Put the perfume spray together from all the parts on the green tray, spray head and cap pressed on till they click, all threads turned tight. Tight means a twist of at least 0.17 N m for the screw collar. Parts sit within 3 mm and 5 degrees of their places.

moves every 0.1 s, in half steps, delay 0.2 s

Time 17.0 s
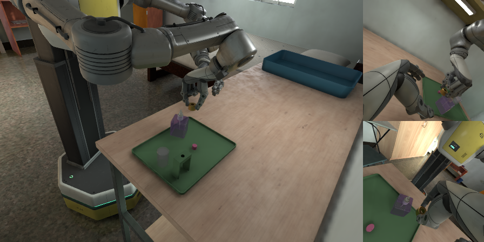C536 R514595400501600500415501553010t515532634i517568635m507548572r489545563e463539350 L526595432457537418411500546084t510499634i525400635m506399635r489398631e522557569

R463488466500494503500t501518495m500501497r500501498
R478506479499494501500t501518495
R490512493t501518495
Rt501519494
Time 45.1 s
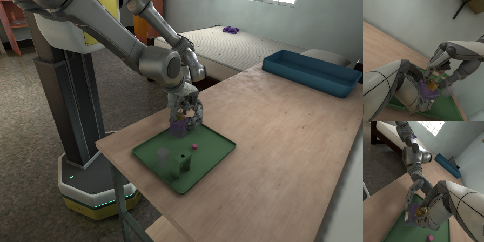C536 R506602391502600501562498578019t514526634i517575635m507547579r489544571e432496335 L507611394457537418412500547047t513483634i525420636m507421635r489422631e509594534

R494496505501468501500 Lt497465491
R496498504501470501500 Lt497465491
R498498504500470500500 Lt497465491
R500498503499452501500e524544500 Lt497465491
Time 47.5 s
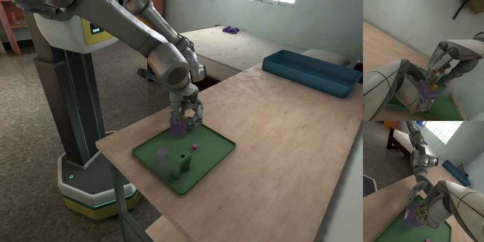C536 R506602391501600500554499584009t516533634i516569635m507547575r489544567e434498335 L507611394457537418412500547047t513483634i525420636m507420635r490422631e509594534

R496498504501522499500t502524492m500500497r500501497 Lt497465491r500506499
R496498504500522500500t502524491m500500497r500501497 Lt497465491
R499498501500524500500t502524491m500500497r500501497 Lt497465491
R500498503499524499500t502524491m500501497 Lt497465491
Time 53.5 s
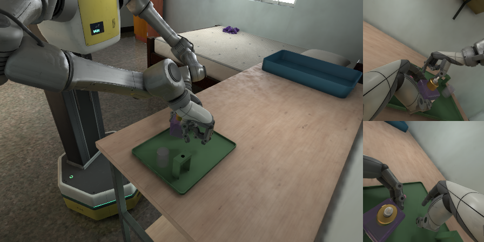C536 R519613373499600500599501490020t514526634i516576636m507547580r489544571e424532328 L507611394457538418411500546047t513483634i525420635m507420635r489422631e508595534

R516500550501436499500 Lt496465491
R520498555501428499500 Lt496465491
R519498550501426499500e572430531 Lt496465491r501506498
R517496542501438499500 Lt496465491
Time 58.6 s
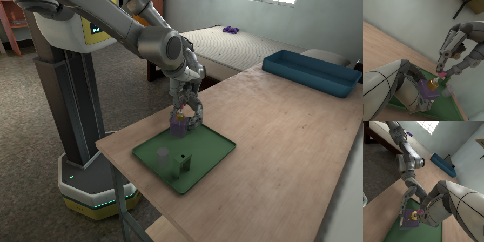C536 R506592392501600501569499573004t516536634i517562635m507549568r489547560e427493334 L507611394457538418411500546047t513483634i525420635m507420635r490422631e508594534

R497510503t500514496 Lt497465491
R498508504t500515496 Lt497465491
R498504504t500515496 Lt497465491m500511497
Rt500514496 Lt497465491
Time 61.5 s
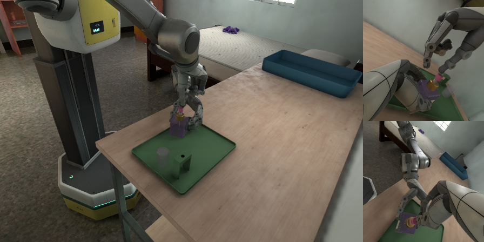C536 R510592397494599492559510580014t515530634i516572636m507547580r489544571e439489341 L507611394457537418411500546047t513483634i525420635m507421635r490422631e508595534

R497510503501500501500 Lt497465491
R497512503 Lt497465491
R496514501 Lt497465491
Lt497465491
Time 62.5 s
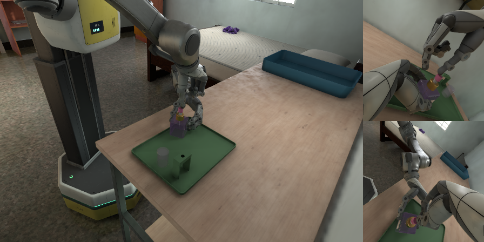C536 R510593397493599491559511580014t515529634i516573636m507547580r489544571e440490341 L507611394457537418411500546047t513483634i525420635m507421635r490422631e508595534

R497488500t497482500i500511500 Lt498465491r499505499
R496474496t498485500i500510500 Lt498465491
R492462488503500497500t499494500 Lt498465491
R483468464504500496500t500501500 Lt498465491
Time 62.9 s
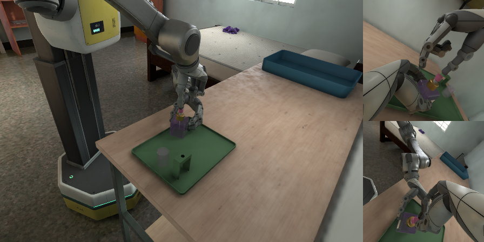C536 R510592396493599492559510580035t513514634i517585636m506547580r489544571e439490341 L507611394457538418411500546047t513483634i525420635m507421635r489422631e508595534

R469486434e435514467 Lt498465491
R460508412503500497500e431526466 Lt498465491
R457522406503500497500e431536466 Lt498465491
R457534406503498497500e439542469 Lt498465491
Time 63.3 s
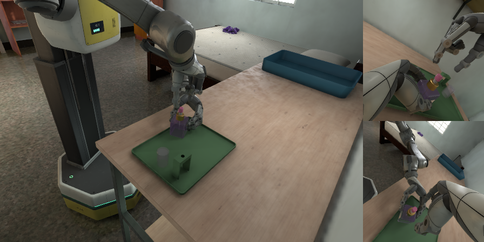C536 R506587386496600494559507580039t512513634i517589636m506547580r489544571e428490336 L507611394457538418411500546047t513483634i525420635m507421635r489422631e508595534

R459542408503498497500e443542473 Lt498465491
R463544415503500497500e458540481 Lt498465491
R466546425504500499500e470540485 Lt498465491
R477540448e485532489 Lt498465491
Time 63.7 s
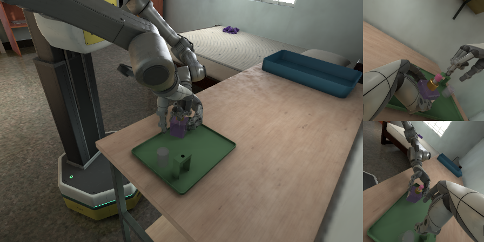C536 R498595366498600497559503581039t512513634i517589636m506547580r489544571e414498329 L507611394457538418411500546047t513483634i525420635m507421635r489422631e508594534

R484534471501500499500e500522494 Lt498465491
R493520490 Lt498465491
Lt498465491
Lt498465491r501505499
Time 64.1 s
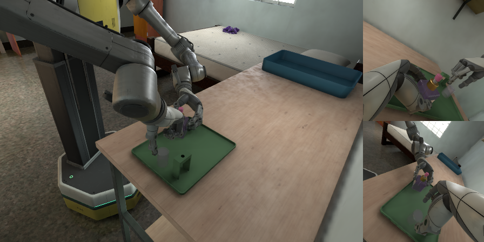C536 R493604356500600500559500581039t512513634i517589636m506547580r489544571e409504327 L507611394457538418411500546047t513483634i525420635m507421635r489422631e508595534

Lt498465491
R499498501 Lt498465491
Lt498465491
Rt500499500 Lt498465491
R499510501501498499500t501502500i500496500 Lt498465491
R499528499t501503500 Lt498465491
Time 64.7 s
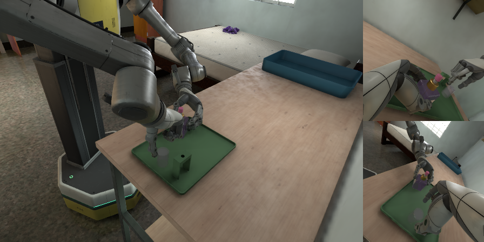C536 R493604356500600500559500581039t512513634i517589636m506547580r489544571e409505327 L507611394457538418411500546047t513483634i525420635m507421635r490422631e508595534

R499540499i500495500 Lt498465491
R500540500i500495500 Lt498465491
R500532503t500502500i499495500 Lt498465491
R498524504t500502500i499495500 Lt498465491
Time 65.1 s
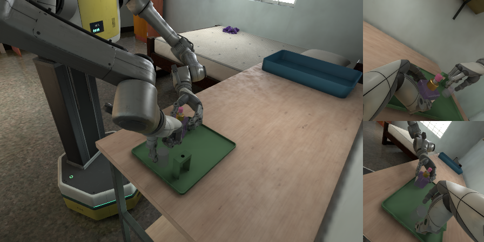C536 R493610356500600501558500581034t513515634i517584636m506547580r489544571e410508327 L507611394457538418411500546047t513483634i525420635m507421635r490422631e508595534

R497516503t501503500i500494500 Lt498465491
R497510503t500503500i500494500 Lt498465491
R500504503t500504500i500493500 Lt498465491
Rt501504500i500493499m500500501 Lt498465491
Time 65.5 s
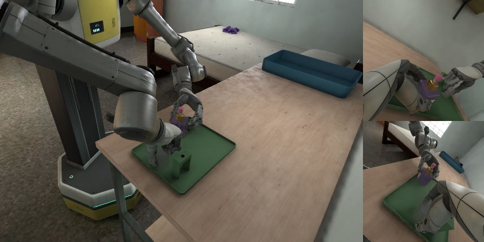C536 R493615356500600501558500581028t513518634i516578636m506547579r489544571e412511326 L507611394457538418411500546047t513483634i525420635m507421635r490422631e508595534

R499500501t501504500i500493499 Lt498465491
Rt501504500i500498499 Lt498465491
R499492501t501504500 Lt498465491
R499482501t500501500i500499500 Lt498465491
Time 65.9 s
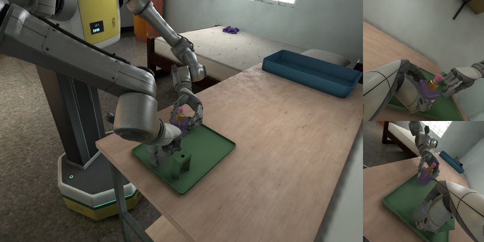C536 R493616356500600501558499581021t514522634i516572635m507547579r489544571e413512326 L507611394457538418411500546047t513483634i525420635m507421635r490422631e508595534

R501464510500498500500t500507499i501490498m500500499r500500499e501478504 Lt498465491
R505450523500496500500t501515497i503482496m500500497r500500497e503472506 Lt498465491
R512436543500494500500t501520495i503479493m500500496 Lt498465491
R519428562499494501500t502520495i503482494m500500497r500500497 Lt498465491
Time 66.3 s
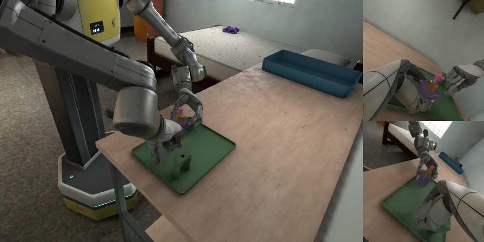C536 R494613356500600501558499581019t514524634i516572635m507547579r489544571e412509326 L507611393457538418411500546047t513483634i525420635m507421635r490422631e508595534

R522424575500494500500t502521495i503481494m500500497r500500497 Lt498465491
R525426580500494500500t502521495i503481494m500500497r500500497 Lt498465491
R525430583500494500500t502521495i502481494m500500497r500500497e539462519 Lt498465491
R526434585500492500500t502521495m500500497r500501497 Lt498465491
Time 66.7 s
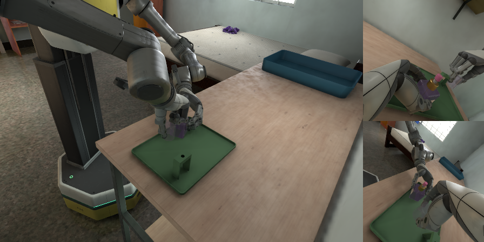C536 R498597369500600500554500584018t514524634i518570635m507547574r489544566e413502328 L507611394457537418411500546047t513483634i525420635m507421635r490422631e508595534

R525448583500492500500t502521495m500500497r500501497 Lt498465491
R523468579500494500500t502520495m500500497r500501497 Lt498465491
R516494559501494499500t502520495m500501497 Lt498465491
R508514533501494499500t502520495r500501498e536504510 Lt498465491
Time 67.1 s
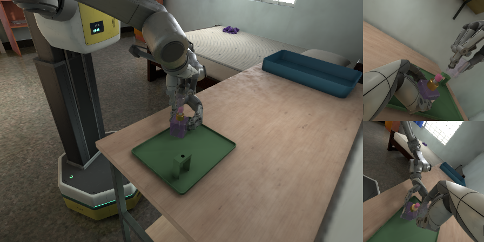C536 R503585386500600500550500587018t514525634i517570635m507547571r489545563e420495332 L507611394457537418411500546047t513483634i525420635m507421635r490422631e508595534

R501518513t502520495m500501499 Lt498465491
Rt502520495m500501499r499502499 Lt498465491
R497502503t502520495 Lt498465491
Rt502520495 Lt498465491
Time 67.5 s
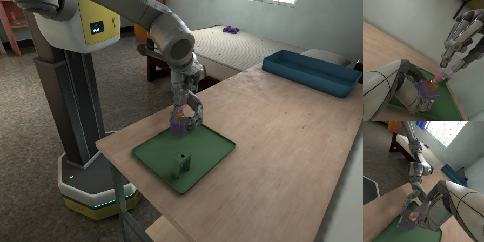C536 R505587392500600500547500588018t514525634i517570635m507548568r489546560e427494334 L507611394457538418411500546047t513483634i525420635m507421635r490422631e508595534

Rt502520495 Lt498465491
Rt502520495 Lt498465491
Rt502520495 Lt498465491
R498500504t502520495 Lt498465491
R501506507t502520495 Lt498465491
R500516508t502520495 Lt498465491
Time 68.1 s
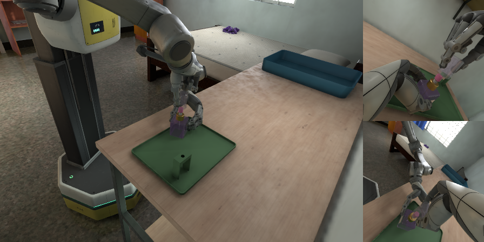C536 R505587392500600500547499588018t514525634i517570635m507549567r488547560e427494334 L507611394457538418411500546047t513483634i525420635m507421635r490422631e508595534

R500526506t502520495 Lt498465491
R498534504t502520495 Lt499465491
R499540501t502520495 Lt499465491m499511496
R499538501t502520495 Lt499465491
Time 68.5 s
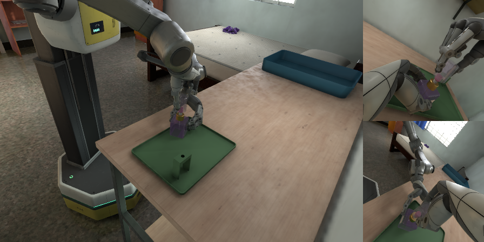C536 R506592392500600500547500588018t514525634i517570635m507549567r488547560e429495334 L507611394457538418411500546047t513483634i525420635m507421635r490422631e508595534

R497532503 Lt499465491
R498526504e517510504 Lt499465491r499504500
R498522504 Lt499465491
R500520503 Lt499465491r500505499
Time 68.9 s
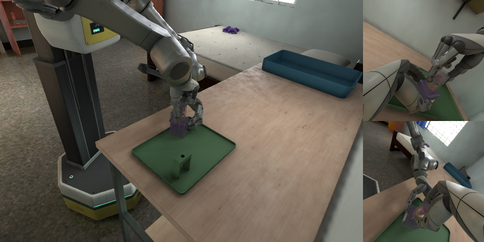C536 R505600392500600501547499588018t514525634i517570635m507549567r488547560e432499334 L507611394457538418411500546047t513483634i525420635m506421635r490422631e508595534

R499526501 Lt499465491r500506499
R497528500t502521495 Lt498465491i499520494
R497530500t502521495 Lt498465491
Rt502521495 Lt498465491
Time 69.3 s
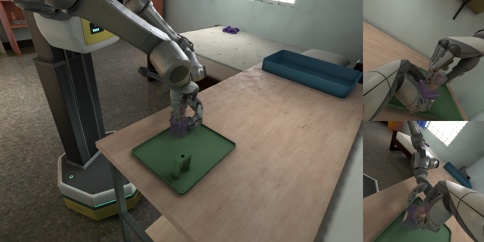C536 R506601393501600500547499588019t514524634i517569635m507549567r488547560e434500335 L507611394457538418411500546047t513483634i525420635m506420635r489422631e508594534

Rt502522495 Lt498466491
R496528498t502522495 Lt498466491
Rt502522495 Lt498465491
Rt502522495 L500500500t498465491
Rt502522495 Lt498465491
Rt502522495 Lt498465491i498520495
Rt502522495 Lt498465491
Rt502522495 Lt498465491
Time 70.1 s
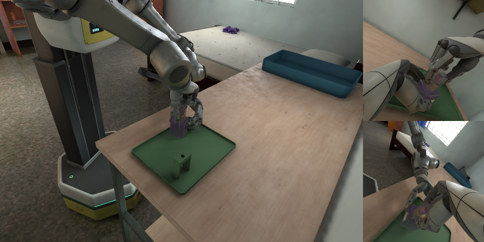C536 R506601393502600500547499588019t514523634i517568634m507549566r488547560e434500335 L507611394457538418411500546047t513483634i526420635m507420635r489422632e508594533

Rt502522496 L500500500t498465491
Rt502522496 Lt498465491m500511497
Rt502522495 Lt498465491
Rt502522495 Lt498465491
R496526498t501514498i501490497m500500501 Lt498479496i499512497m500507498r500504499
R496518498t500502500i500498500 Lt500496500i500502500m500501500r500501500
R496512498t500499500i500501500 Lt500501500i500499500m500499500r500499500
R496506498
R494500500t500499500i500501500m500500501 Lt500500499i500499500m500499500r500499500
R494494500i500501500 Li500499500m500499500r500499500
R496488501t499496500i500504500m500499501 L500498503t500503500i500496500m500496500r500496500
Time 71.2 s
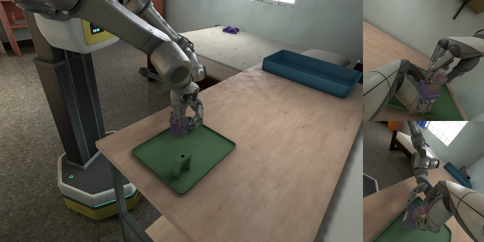C536 R506601393501600500547499588023t514520634i517570634m507549566r488547560e434500335 L507612394457537418411500546051t513486634i526418635m507419635r489420632e508594533

R497476503t499494500i500513501m500499506r500498505 L498492507t499505500i500493500m500492500r500490500
R498460504t499491500i500517501m500498509r500499505 L502484517t499507500i499490500m500490500r500487500
R498442504t499495500i499513501m500499509r500499506e484478501 L511472533t499507500i499489500m500489500r500487500
R497432503i499505500m500499507r501499506e484472504 L521462549t499506500i499491500m499491500r500491500
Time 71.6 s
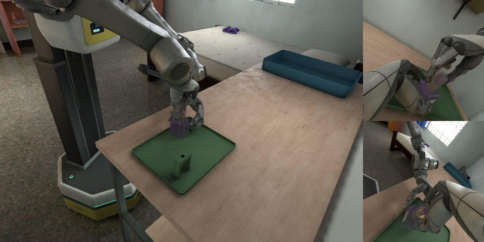C536 R506598392501600500547499588031t513516634i517579635m507548570r489546563e432499334 L507611394457538418411500546060t512489633i526413635m507413635r489413632e508594534

R498430504t500501500m500500505 L526454558i500495500
R498436504t500502500r501498504 L526454558499500499500t500501500
R499452501r500499502 L521462546m500499500
R499470501i500501500m500500501 L513476532
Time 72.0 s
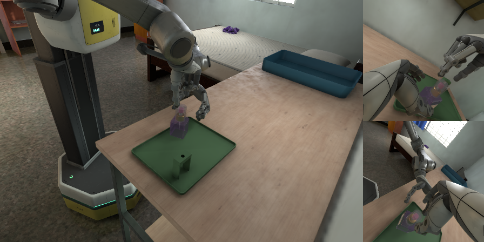C536 R506585393501600500547499588038t512513634i516587636m507547579r489544569e427494334 L512603404458538418411500546077t511496633i525403635m506403635r489402632e512589542

R499486501
hold
hold
L499498501
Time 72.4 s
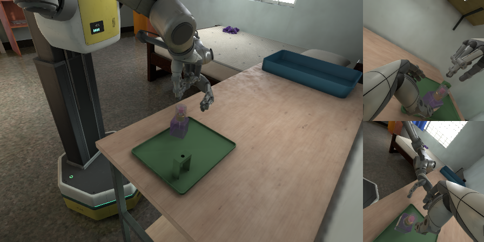C536 R506579392501600500547499588037t513514634i516588636m507547580r489544571e425492334 L515599409458537418411501546077t511496633i525403635m506402635r489402632e515584549

hold
hold
hold
hold
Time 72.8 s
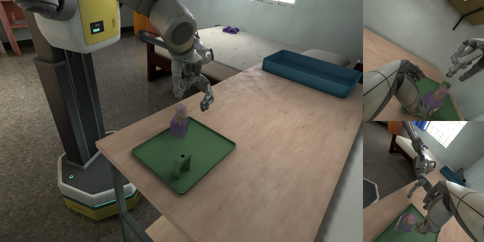C536 R506579392501600500547499588037t513514634i516588636m507547580r489544571e425492334 L515599409458537418411501546077t511496633i525403635m506402635r489402632e515584549

hold
hold
hold
hold
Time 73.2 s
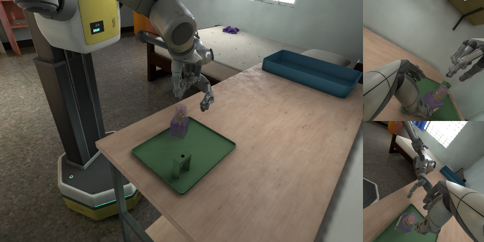C536 R506579392500600500547499588037t513514634i516588636m507547580r489544571e425492334 L515599409458537418411501546077t511496633i525403635m506402635r489402632e515584549

done
